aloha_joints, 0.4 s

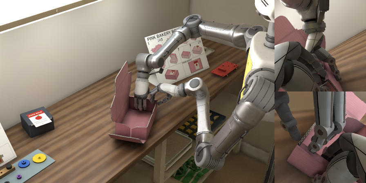R joints 70 52 -83 105 94 -48 -31, 587 -115 30, 0 -13 -99, -4 99 -13, 6, tips 17 40 134, 25 62 135, 6 62 135, -11 64 131. L joints 22 -1 -64 107 -41 -87 62, 518 -105 84, 48 -4 -87, -87 4 -49, 18, tips 16 -34 134, 25 -71 136, 7 -67 135, -11 -67 132. Torso joints 770. Base. Camera 223 1409 1063, 22 -83 -52, -96 -26 2
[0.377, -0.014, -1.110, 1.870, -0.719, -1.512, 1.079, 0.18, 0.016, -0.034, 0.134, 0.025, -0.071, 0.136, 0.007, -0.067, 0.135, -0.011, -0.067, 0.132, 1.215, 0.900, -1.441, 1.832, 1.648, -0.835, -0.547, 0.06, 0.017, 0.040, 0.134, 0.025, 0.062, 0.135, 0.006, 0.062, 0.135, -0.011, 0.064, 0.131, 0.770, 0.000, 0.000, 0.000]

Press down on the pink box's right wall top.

[0.373, -0.019, -1.094, 1.830, -0.659, -1.510, 1.059, 0.05, 0.016, -0.034, 0.134, 0.024, -0.055, 0.132, 0.007, -0.067, 0.135, -0.011, -0.067, 0.131, 1.216, 0.895, -1.438, 1.819, 1.662, -0.842, -0.560, 0.00, 0.014, 0.047, 0.132, 0.025, 0.060, 0.134, 0.006, 0.061, 0.135, -0.011, 0.064, 0.131, 0.769, 0.000, 0.000, 0.000]
